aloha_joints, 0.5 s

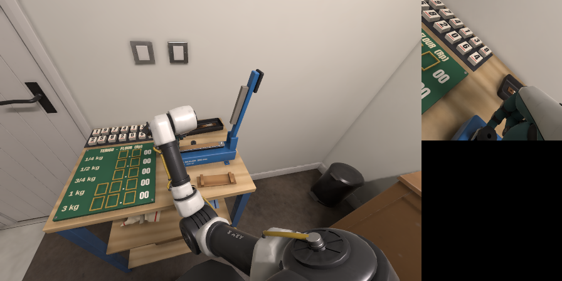R joints 40 -7 105 -14 -103 6, 565 -216 100, 0 0 -100, 98 -20 0, 10, tips 15 29 124, 15 64 125, 7 44 69, -10 40 61, -21 40 55. Torso joints 270. Base. Head -35 37. Camera 112 -52 555, 59 -45 -67, -56 -82 6
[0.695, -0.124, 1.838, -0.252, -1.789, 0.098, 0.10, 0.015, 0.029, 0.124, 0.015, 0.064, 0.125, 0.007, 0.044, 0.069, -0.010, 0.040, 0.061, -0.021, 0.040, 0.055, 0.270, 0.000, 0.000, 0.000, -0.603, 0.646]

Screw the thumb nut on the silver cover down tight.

[0.705, -0.202, 1.776, -0.488, -1.768, 0.289, 0.00, 0.020, 0.066, 0.107, 0.022, 0.029, 0.107, 0.007, 0.044, 0.064, -0.010, 0.041, 0.057, -0.021, 0.041, 0.053, 0.270, 0.000, 0.000, 0.001, -0.603, 0.646]
